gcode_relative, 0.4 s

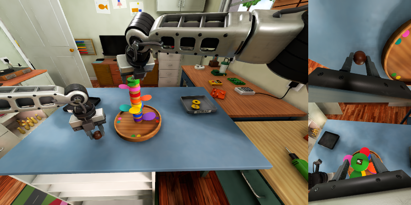R 513 154 258, 53 36 -76, 56 -83 0, 65. L 376 304 42, -1 0 -100, 52 -86 0, 35. Base. Head 8 36. Camera 127 12 429, 80 11 -59, 14 -99 0

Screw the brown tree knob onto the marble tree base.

T1 G91 G1 X-19.4 Y-14.5 Z27.2 A-0.6 B0.7 C0.2 S65.0
T2 G91 G1 X6.9 Y-7.3 Z58.4 A-0.1 B-0.3 C12.8 S27.1
